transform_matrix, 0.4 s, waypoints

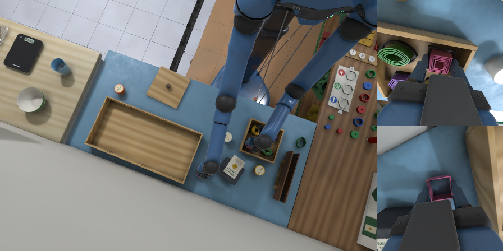R 726 -330 28, 23 -12 -97, -46 -89 0, 52. L 540 -49 32, 0 0 -100, -30 -95 0, 56. Base. Camera 647 -421 1371, -15 -1 -99, -6 100 0
right matrix: 0.855 -0.465 0.229 0.726 -0.449 -0.885 -0.120 -0.330 0.259 0.000 -0.966 0.028; gripper: 0.052
left matrix: 0.955 -0.297 0.001 0.540 -0.297 -0.955 0.000 -0.049 0.001 0.000 -1.000 0.032; gripper: 0.056
base: 0.000 0.000 0.000

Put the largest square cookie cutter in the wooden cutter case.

right matrix: 0.855 -0.465 0.230 0.725 -0.449 -0.886 -0.120 -0.327 0.260 0.000 -0.966 0.046; gripper: 0.042
left matrix: 0.955 -0.297 0.001 0.540 -0.297 -0.955 0.001 -0.046 0.001 -0.001 -1.000 0.052
